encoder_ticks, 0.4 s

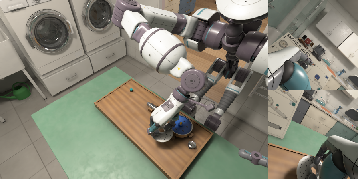R joints 150 24 -108 116 69 -88 111, 710 18 95, 5 -3 -100, 94 -34 6, 16, tips 24 32 134, 26 81 136, 9 54 83. L joints 65 32 14 122 56 -69 75, 759 310 276, 49 -85 -19, -87 -49 -7, 119, tips 21 13 152, 30 -130 154, 6 -130 154. Torso joints 287. Camera 1011 208 701, -46 -52 -71, -72 69 -5
3756,2326,819,3362,2830,1045,3312,16,24,32,134,26,81,136,9,54,83,2786,2409,2209,3437,2684,1258,2904,119,21,13,152,30,-130,154,6,-130,154,287

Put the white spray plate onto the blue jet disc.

3750,2415,828,3430,2775,1237,3058,0,24,35,132,27,77,134,9,55,80,2786,2409,2209,3437,2683,1257,2905,119,21,13,152,30,-130,154,6,-130,154,287
